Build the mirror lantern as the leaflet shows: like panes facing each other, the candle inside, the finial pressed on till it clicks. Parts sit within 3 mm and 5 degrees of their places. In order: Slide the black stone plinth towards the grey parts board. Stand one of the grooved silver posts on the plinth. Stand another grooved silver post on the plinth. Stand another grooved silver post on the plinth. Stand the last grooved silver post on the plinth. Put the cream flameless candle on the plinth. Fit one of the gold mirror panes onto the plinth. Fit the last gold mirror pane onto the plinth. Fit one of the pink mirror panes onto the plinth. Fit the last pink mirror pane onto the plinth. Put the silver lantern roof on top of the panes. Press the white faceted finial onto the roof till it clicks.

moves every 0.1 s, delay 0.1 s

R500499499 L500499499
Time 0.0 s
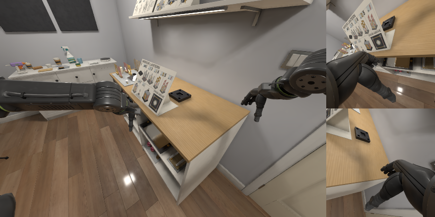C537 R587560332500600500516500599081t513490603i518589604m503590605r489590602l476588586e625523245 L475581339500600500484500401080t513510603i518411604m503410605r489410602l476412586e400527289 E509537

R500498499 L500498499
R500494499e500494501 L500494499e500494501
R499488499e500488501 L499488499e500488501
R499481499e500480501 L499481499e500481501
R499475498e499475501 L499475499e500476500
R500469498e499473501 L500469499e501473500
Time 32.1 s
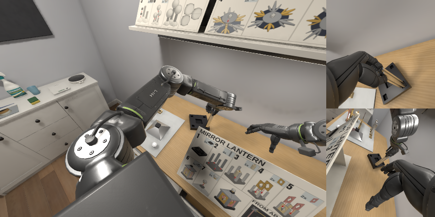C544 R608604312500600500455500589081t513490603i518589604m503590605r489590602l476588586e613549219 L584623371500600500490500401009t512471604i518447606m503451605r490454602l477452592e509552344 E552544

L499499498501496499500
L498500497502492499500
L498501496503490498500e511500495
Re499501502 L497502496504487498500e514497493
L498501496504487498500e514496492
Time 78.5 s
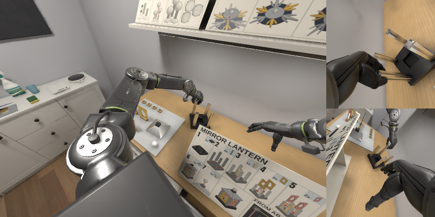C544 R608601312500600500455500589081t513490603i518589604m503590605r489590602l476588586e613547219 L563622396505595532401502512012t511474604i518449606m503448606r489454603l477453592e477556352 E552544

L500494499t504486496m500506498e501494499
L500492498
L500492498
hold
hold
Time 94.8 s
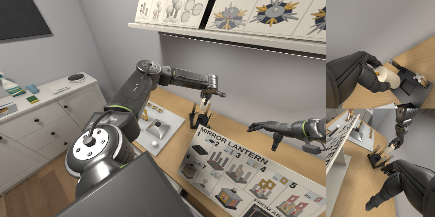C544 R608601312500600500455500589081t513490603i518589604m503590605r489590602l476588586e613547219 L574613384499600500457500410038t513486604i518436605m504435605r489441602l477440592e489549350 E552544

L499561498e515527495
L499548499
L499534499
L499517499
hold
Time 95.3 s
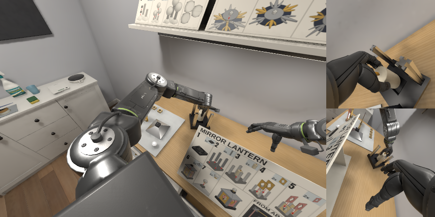C544 R608602312500600500455500589081t513490603i518589604m503590605r489590602l476588586e613547219 L574636384500600500457500410038t513486604i518436605m504435605r489441602l477440592e495561348 E552544

hold
hold
L498500497
L498502495
L498503495
hold
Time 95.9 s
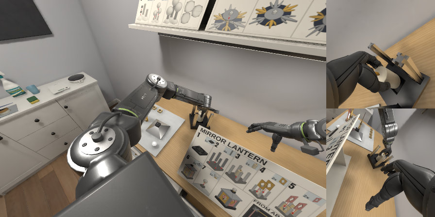C544 R608602312500600500455500589081t513490603i518589604m503590605r489590602l476588586e613547219 L574637383500600500457500410038t513486604i518436605m504435605r489441602l477440592e495562348 E552544

L499501498
L499501499
L499502499
L499502499
L500503498
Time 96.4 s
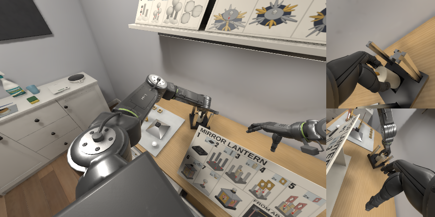C544 R608602312500600500455500589081t513490603i518589604m503590605r489590602l476588586e613547219 L573639383500600500457500410038t513486604i518436605m504435605r489441602l477440592e495563348 E552544

L500504498
hold
L500501499500500501500
hold
Lt502485498r500501500
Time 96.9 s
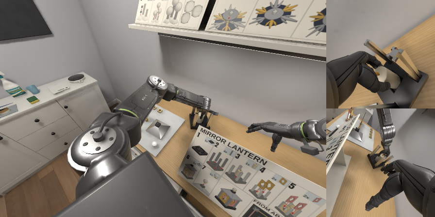C544 R608602312500600500455500589081t513490603i518589604m503590605r489590602l476588586e613547219 L574641383500600500457500410038t513486604i518436605m504435605r489441602l477440592e496564348 E552544

hold
hold
L499501498
L499503498501500499500
L499505498
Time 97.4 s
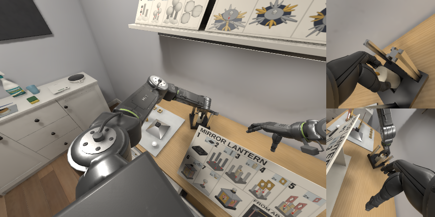C544 R608602312500600500455500589081t513490603i518589604m503590605r489590602l476588586e613547219 L574641383499600500457500410038t514487605i518436605m504435605r489442602l477440592e496564348 E552544

L499506498t500488498i500507499m500505499
Lt500496500i500502500m500502500
Lt500501500i500499500m500499500r500499500l500499500
Lt500501500i500499500m500499500r500498500l500498500
Lt500502500i500498500m500498500r500497500l500497500
Lt500502500i500498500m500498500r500497500l500497500
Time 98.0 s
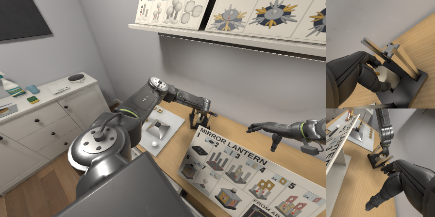C544 R608602312500600500455500589081t513490603i518589604m503590605r489590602l476588586e613547219 L574643383500600501457500410041t514488605i518434605m504433606r489441602l477439592e496565348 E552544

Lt500506500i500494500m500494500r500493500l500493500
Lt499507500i500493500m500493500r500487500l500487500
Lt499505500m500495500
hold
L500498499
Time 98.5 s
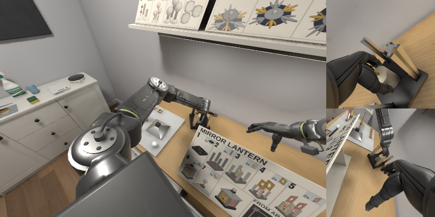C544 R608602312500600500455500589081t513490603i518589604m503590605r489590602l476588586e613547219 L574643382500600501457500410055t513495605i518427605m504427606r489429602l476425592e496565347 E552544

L500492499
L500483499
L499467498
L498453499e491475505
L496442501
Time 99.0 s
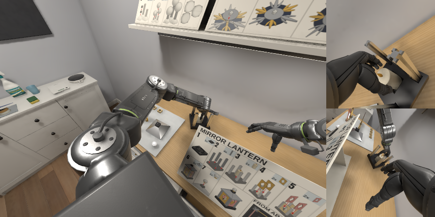C544 R608602312500600500455500589081t513490603i518589604m503590605r489590602l476588586e613547219 L574638383500600501457501410056t513495605i518426605m504426606r489426602l476424592e495563348 E552544

L491440507500501501500t500498500i500503500m500503500r500503500l500503500
L481448515t500493500i500508500m500509500r500509500l500508500
L470459524500502501500t500489500i500512500m500512500r500512500l500511500
L459474533500503500500t500489500i500512500m500512500r500512500l500508499
Re499502501 L451487540500503500500t500490500i500512500m500512500r500511500l500508499e462495502
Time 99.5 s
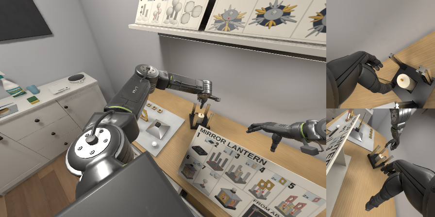C544 R608602312500600500455500589081t513490603i518589604m503590605r489590602l476588586e613548219 L568616387499600501456501410043t513490605i518433605m504434606r489434602l477433593e485552351 E552544

L445496542500503500500t500490500i500505500m500506500r500505500l500504500e463500501
L442501540500503500500t499496500i500505500m500505500r500504500l500505500e463501499
L439504536500504500500t499496500l500504500
L437505531500504500500t500497499i500503499m500502499
L434506524500504500500t501491498i500505499m500503499
